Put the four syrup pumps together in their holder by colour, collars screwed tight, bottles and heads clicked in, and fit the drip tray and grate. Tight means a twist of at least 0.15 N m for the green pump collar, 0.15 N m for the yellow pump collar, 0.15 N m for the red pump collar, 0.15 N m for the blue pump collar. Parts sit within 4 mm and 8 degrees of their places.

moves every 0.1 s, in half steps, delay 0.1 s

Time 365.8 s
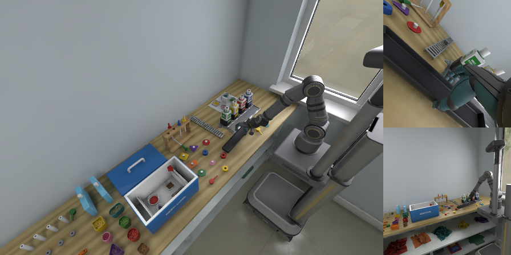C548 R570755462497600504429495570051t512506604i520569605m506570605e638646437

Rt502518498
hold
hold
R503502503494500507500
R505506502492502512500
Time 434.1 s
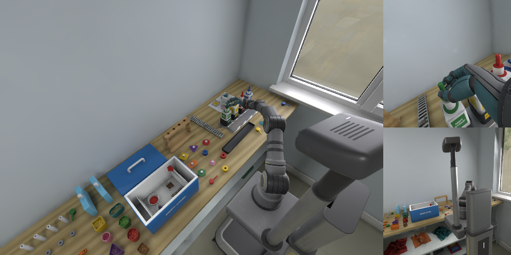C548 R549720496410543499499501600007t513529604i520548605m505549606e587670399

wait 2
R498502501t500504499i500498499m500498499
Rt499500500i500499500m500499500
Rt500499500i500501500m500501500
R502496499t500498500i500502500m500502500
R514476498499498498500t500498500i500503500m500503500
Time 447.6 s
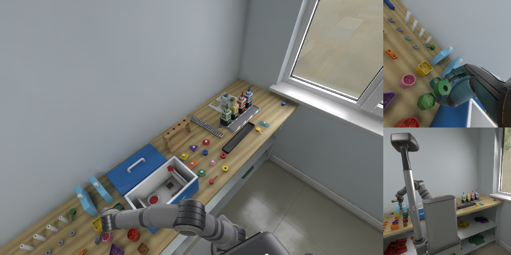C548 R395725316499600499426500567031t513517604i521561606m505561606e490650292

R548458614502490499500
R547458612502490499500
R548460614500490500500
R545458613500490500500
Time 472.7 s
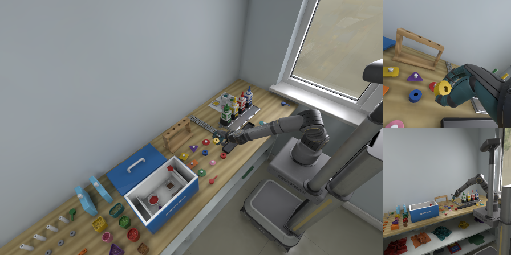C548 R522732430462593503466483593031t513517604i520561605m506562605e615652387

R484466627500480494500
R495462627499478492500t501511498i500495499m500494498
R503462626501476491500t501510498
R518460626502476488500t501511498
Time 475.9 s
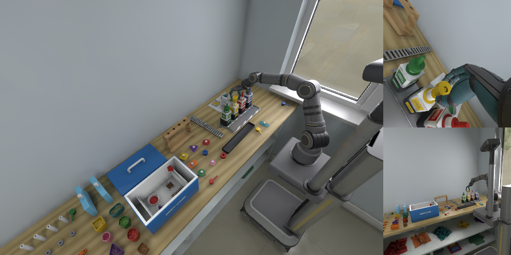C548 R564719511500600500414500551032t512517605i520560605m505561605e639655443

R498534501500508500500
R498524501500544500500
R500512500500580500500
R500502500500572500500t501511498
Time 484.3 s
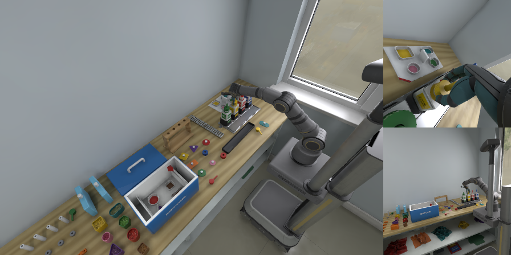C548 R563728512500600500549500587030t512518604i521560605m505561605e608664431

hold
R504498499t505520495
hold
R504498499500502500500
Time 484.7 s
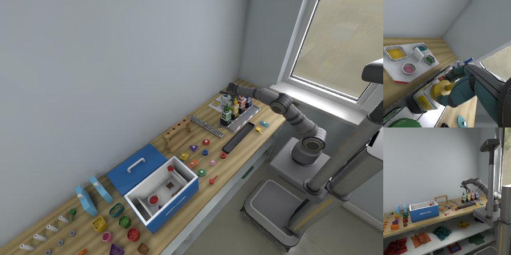C548 R563728511500600500556500583030t511518604i521560605m505562605e605668433

R504498499500520500500
R503498501500538500500
R503498501500536500500
hold
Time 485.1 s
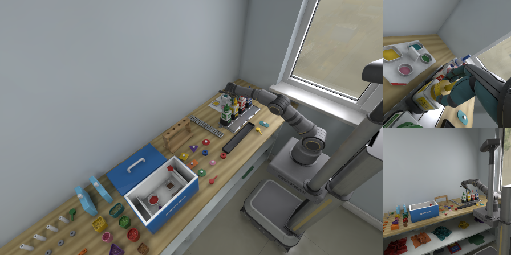C548 R563728512500600500567500574030t511518604i522560605m506562605e604671434

R504498499t507520494i497490497m499489496
hold
Rt509520494
R504498499500504500500
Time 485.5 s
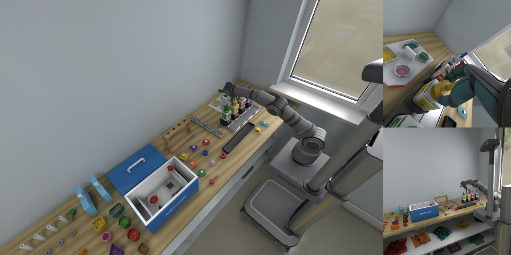C548 R563728512500600501571500571030t510518604i521560605m505562605e602674435

R504498499500522500500
R504498499500540500500
R504498499498536501500
Rt510520495
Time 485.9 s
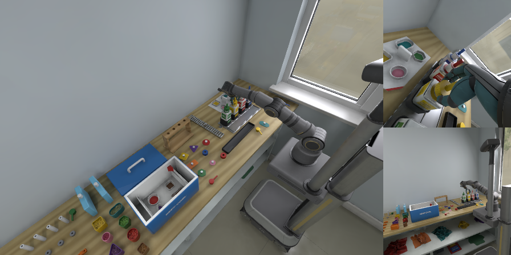C548 R563728512500600501580500561030t510518604i521560605m505562605e601678438

hold
hold
Rt513521495
Rt510516497i497492499m500492498
Rt503505499i499497499m500497499
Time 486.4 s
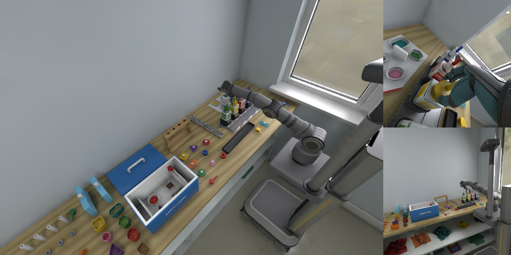C548 R563728512500600500582500557030t510518604i522560605m505561605e601683440

R504500499500502500500t499500500i501500500m500501500
R502500499t499499500i501501500m500502500
R501498502500498500500t500498500i500501500m500502500
R501496502500474500500t500498500i499502500m500503500
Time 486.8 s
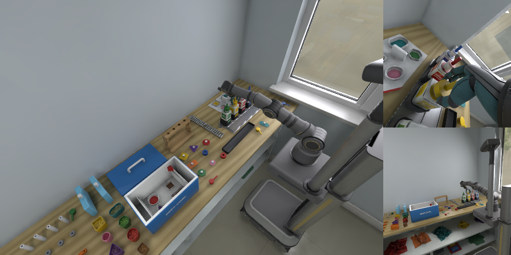C548 R564728511500600500583500556034t509516604i522562605m505563605e601683440

R501496502500448500500t501494500i499505500m500505500
R502498499500428500500t502495500i499504500m500503500
R502498499500408500500t503497500i499503500
R502500499500390500500t503500500
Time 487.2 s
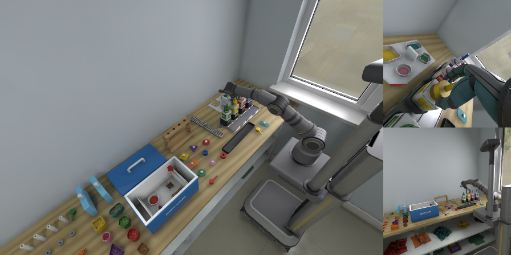C548 R564728512500600500561500579043t510511604i521566605m505567605e603672434

R502498499500378500500
R501500497500374500500
R499500498498372501500
R500500500498372501500
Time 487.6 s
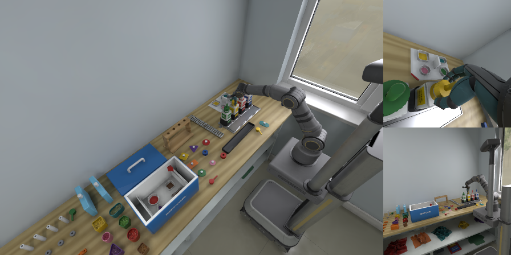C548 R564728511501600499492501600042t512512604i521567605m505567605e615656429

R501498502499372503500
R501496504501374502500e607518590
R500494504500374504500
R500490506500376504500
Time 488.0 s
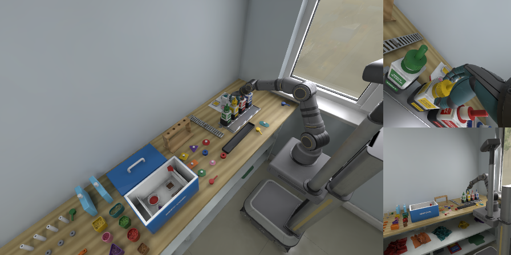C548 R563728511503600500425502566042t512512604i521567605m505567605e632654439

R502490506499406507500
R502494506498448505500
hold
hold
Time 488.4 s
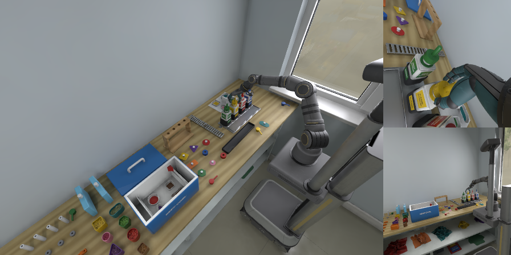C548 R563727511500600501402500520042t512512604i521567605m505567605e642664453

R502500499
hold
hold
hold
hold
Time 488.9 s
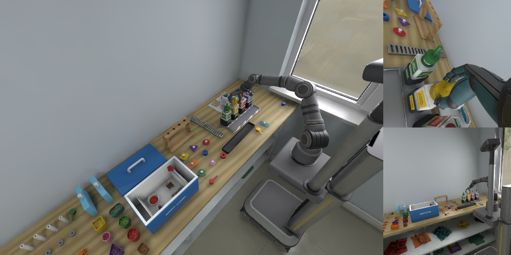C548 R564727511500600500402500520042t512512604i521567605m505567605e643664453

hold
R497500499
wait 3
Rt500502500i499498500m500498500
R500502500t500505500i499495500m500495500
hold
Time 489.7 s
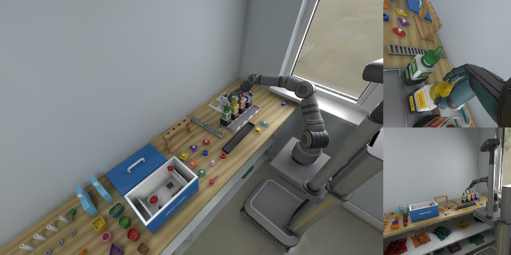C548 R563727511500600500402500520041t513512604i520566605m505566605e642664453

R501502502500506500500t500505500i500495500m500495500
R500500500500536500500t500499500i500495500m500495500
R500500500500572500500i500495500m500499500
R500500500500598500500t501503500i500499500m500499500
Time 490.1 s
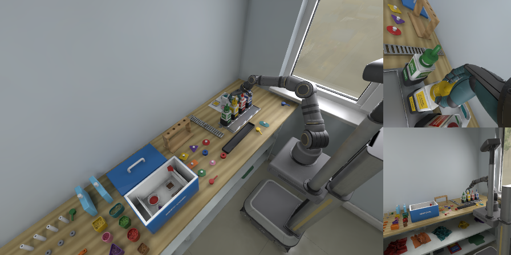C548 R563728511500600500405500532034t512514605i520560606m505561606e642663452

R503500501500608500500t502513498i500497499m500496498
R503498503500610500500t502520496i499492498m500491497
R503496503502610499500t502520495i499490497m499489496
R504494505503612501500t505519495i498490497m499486496
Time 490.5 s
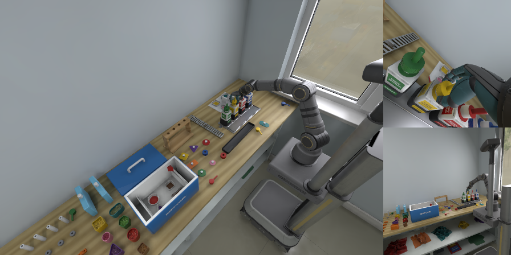C548 R563728510500600498442502582030t510518604i521558605m507563605e631654439

R509492507504608500500m498485496
R511492506504576500500t506517496
R516492507504542499500t505516496i498493499m498482495
R520494507m498481494
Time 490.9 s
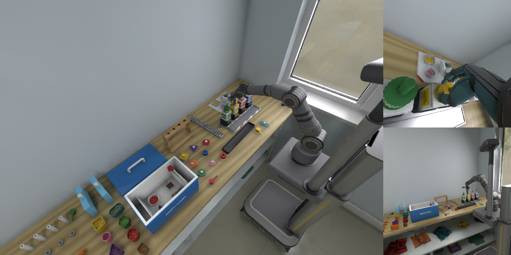C548 R561728510499600500492500600023t512523603i520554604m507564606e617655429

Rt503516496m498485496
hold
Rt502513497i499496499m498489497
Rt501504499i499499499m499496499
R520498507t500499500i500501500m500500499
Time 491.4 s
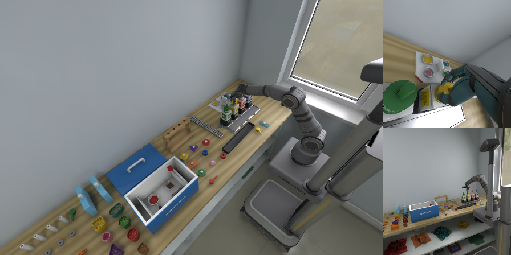C548 R561728511499600501495499600024t511522604i521553605m507564607e616655429

Rt500498500m500501500
R515492505i499500500m500501500
R512466502t498500499i499500499m500502500
R510436498497498499500t498496499i499505499m500505499
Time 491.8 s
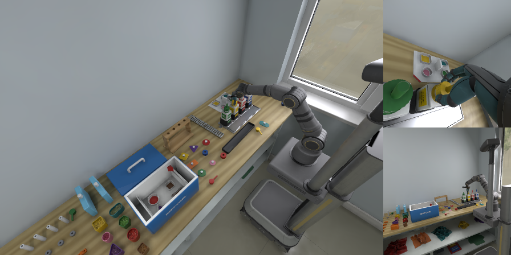C548 R562727511499600501497499600031t513518604i522558606m507565607e616655429

R501408480497486499500t499491500i499511499m499507499
R488404455497474499500t500492500i499511500m499503499
R473432422499464498500i499507500m498500499
R465470396500462500500
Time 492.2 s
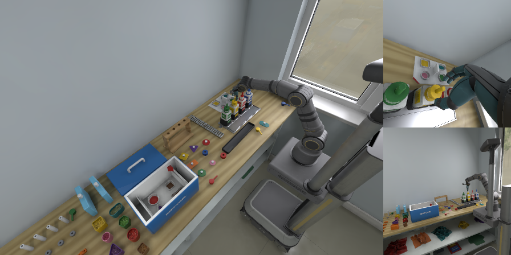C548 R562712507500600500487500599047t512510604i521568605m506570606e621651426

R459508381500464500500m499499500
R459530376500466500500
R460544380500470500500
R461550382498472501500t501500501
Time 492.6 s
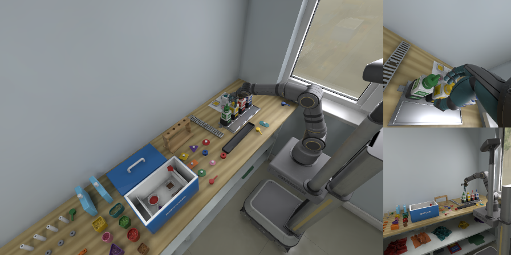C548 R555713486500600501466499594047t512509604i520569605m505569605e627646418

R459552383497472499500
R460554385497474499500
R462554384500474500500
R462554384500474500500
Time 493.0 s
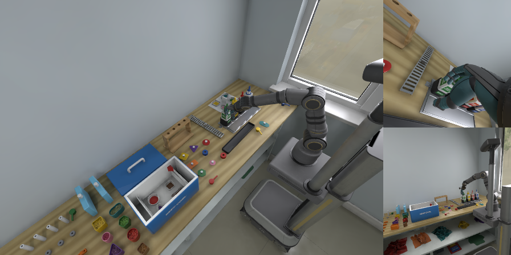C548 R547723465500600500451500587047t513509605i520569605m505569605e628644413

R462554384500472500500
R462554384498472501500
R460556385498472501500
R462560388498472501500
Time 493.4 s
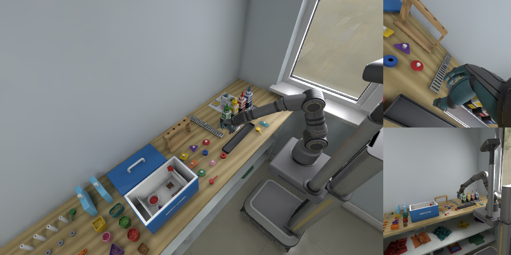C548 R540732444500600500437499577047t513509605i520569605m505569605e625645409

R463564392500472500500
R468568399500474500500
R477566425500478500500
R486562454498484501500
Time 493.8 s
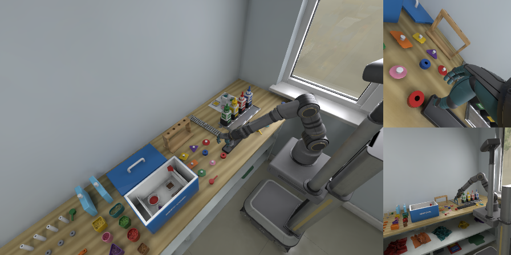C548 R534744425500600501425500566047t513509605i520569605m505569605e618648405

R494542481
hold
R501504502500498500500
hold
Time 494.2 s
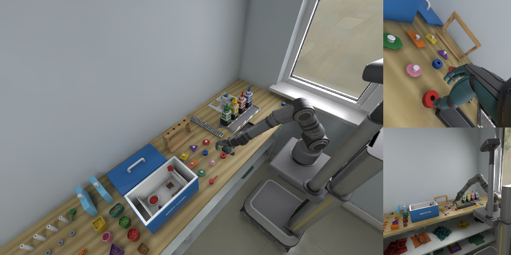C548 R532751421500600500421500562047t513509605i520569605m505569605e613651403

hold
R508518499
R516536496e489508494
R517546495e482514488
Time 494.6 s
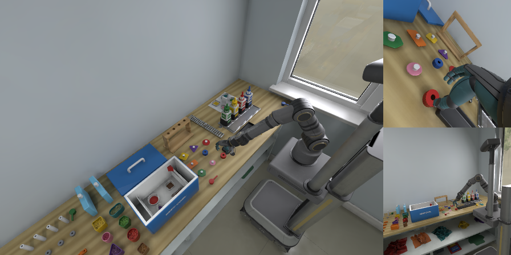C548 R533752421500600500421500561047t513509605i520569605m505569605e613651402

R512544497
R506540500
R503536501
R501524502
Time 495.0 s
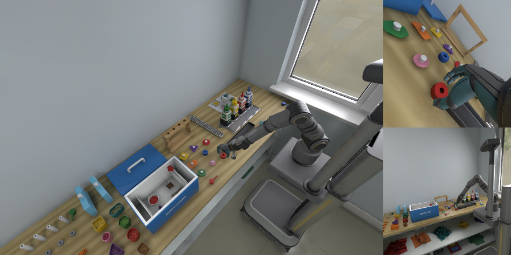C548 R535760420500600500421500561047t513509605i520569605m505569605e609654400

hold
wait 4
R501498504
hold
R503498503
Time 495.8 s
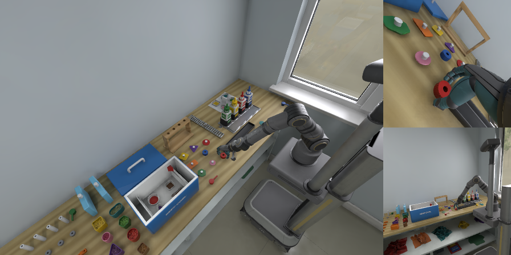C548 R535763420500600500421500561047t513509605i520569605m505569605e607656399

hold
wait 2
Rt500502500i500497501m500497500
Rt500504500i500495501m500495500
Ri500495500m500495500
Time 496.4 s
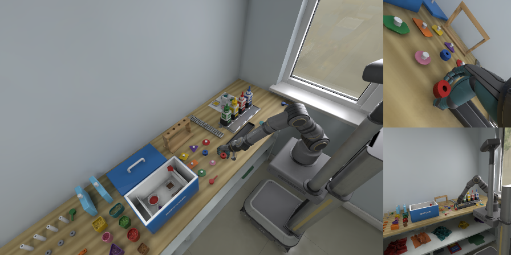C548 R535762420500600500421500561047t513509605i520569605m505569605e608655399

Rt500504500i500495500m500495500
Rt500505500i500494500m500495500
Ri500495500m500495500
Rt500505500i500494500m500495500
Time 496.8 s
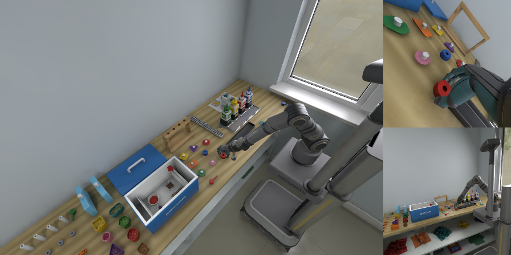C548 R535762420500600500421500561036t513514605i520562606m505562605e608655399

Rt500500499i500499500m500495500
Rt500506499i500497499m500498499
Rt501512498i499495499m500497499
R501494502t501517497i499493498m500496498
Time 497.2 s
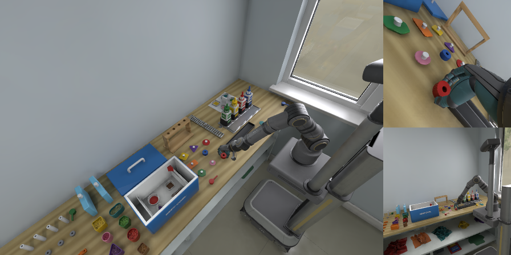C548 R535762420500600500421500561033t513514605i520560606m505559606e608655399

R501468504m500495498
R501438508i499491498m500493498
R505414528500498500500
R508406553
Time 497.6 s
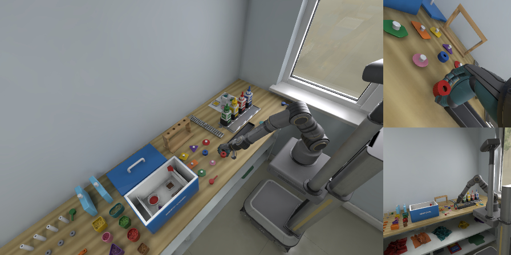C548 R535758420500600500421500561031t513516604i520560605m505559605e610653400

R513418581499496498500
R518436603
R523450616500496500500
R527456621
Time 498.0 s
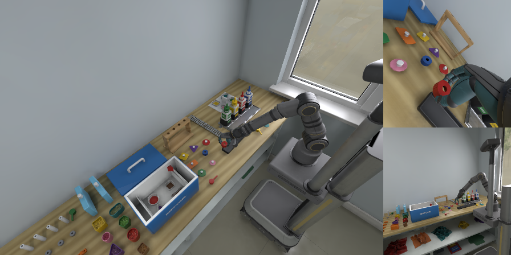C548 R537743432500600500420500560031t513516605i520559605m505559605e620647408

R531456619500496500500
R534456618500496500500
R541454617500496500500
R546454615500496500500
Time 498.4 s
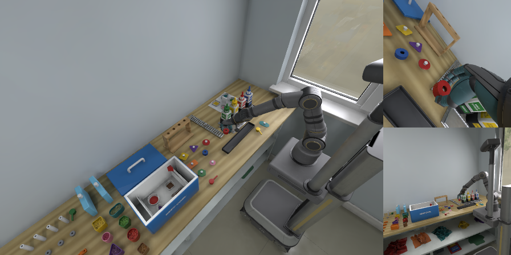C548 R542736453500600500419500559031t513516605i520559605m505559605e626646416

R552452613
R555452609500496500500
R560454607
R565454603500496500500
